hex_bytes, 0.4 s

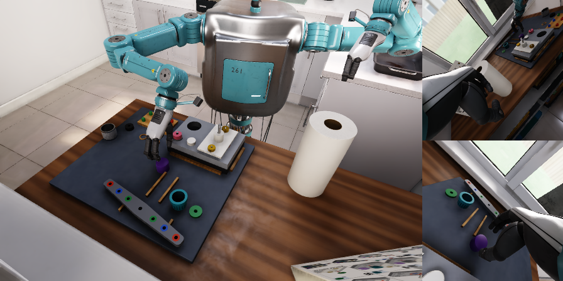R -138 549 539, 0 100 1, -49 1 -87, 50, tips 15 14 124, 24 79 125, 7 80 125. L 426 370 683, 0 100 0, 62 0 79, 12, tips 17 -27 106, 18 -66 108, 7 -43 74. Base. Camera 650, 2 68 73, 100 -2 0

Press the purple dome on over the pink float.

7DC84B8D17F680B85178B800800800800800800800800800800800800800800800DDD800800800800800800800800800800800800
